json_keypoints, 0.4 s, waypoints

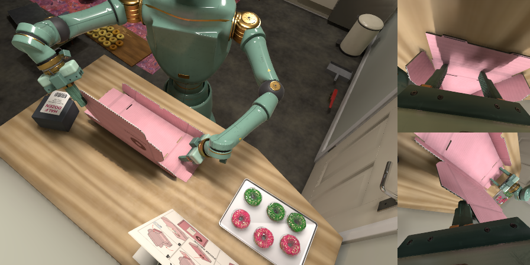R 603 -243 238, 22 48 -85, -48 81 33, 0. L 586 109 18, -22 -54 -81, 92 -39 0, 73. Base. Camera 1021 162 873, -53 -2 -85, -18 98 8
{"right": {"points": [576.9, -300.9, 339.8, 608.1, -251.4, 234.6, 598.4, -235.2, 241.2]}, "left": {"points": [612.8, 174.1, 115.4, 628.6, 91.3, 18.2, 543.2, 127.1, 18.0]}, "base": [0.0, 0.0, 0.000]}

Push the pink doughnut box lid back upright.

{"right": {"points": [535.6, -262.8, 318.1, 540.7, -210.6, 209.7, 532.7, -194.7, 218.8]}, "left": {"points": [611.6, 173.8, 106.7, 627.7, 91.7, 9.0, 542.4, 127.4, 8.7]}, "base": [0.1, 0.0, 0.000]}
